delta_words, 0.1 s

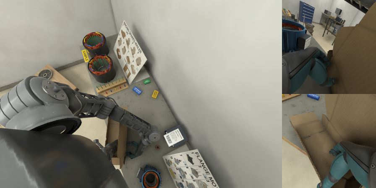R -198 888 -29, -41 91 -8, 80 40 45, 96, tips 18 -11 122, 21 104 125, 4 107 126, -13 106 122. L -88 882 -50, -81 58 7, 1 -9 100, 42, tips 15 -18 124, 21 -75 126, 4 -75 125, -12 -76 122. Base. Head 55 69. Camera 930, 0 93 36, 100 0 0

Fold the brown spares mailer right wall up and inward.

R right 4 down 2 near 3 tipright 1t493504501i500502500m500506499r500500500 L left 6 down 3 cw 1 open 2t500500500i502497501m500500501r500500500 B500500500
